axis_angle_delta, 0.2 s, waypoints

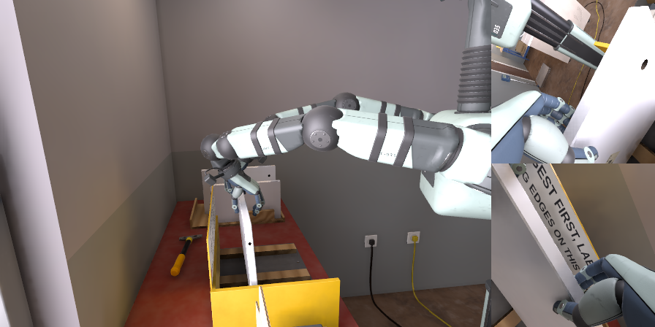R 660 -7 270, -13 -25 -96, 84 49 -25, 12, tips 14 26 104, 16 51 104, 4 50 104, -11 49 102. L 582 128 270, 18 -12 -98, 93 35 12, 37, tips 13 -15 104, 18 -64 106, 3 -64 105, -11 -64 103. Base. Camera 297 815 576, 37 -90 -22, -93 -37 -4

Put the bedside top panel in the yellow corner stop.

right position: 0.0 -0.4 -0.6; rotation: -0.76 0.53 -0.38 0.6; gripper: 0.0; thumb: 0.5 3.3 -1.7; index: 0.1 -1.7 -0.7; middle: 0.0 -0.8 -0.3; ring: 0.1 -0.5 -0.2
left position: 0.0 0.0 0.0; gripper: 3.6; thumb: 0.0 0.0 0.0; index: 0.0 0.0 0.0; middle: 0.0 0.0 0.0; ring: 0.0 0.0 0.0
base: 0.0 0.0 0.0
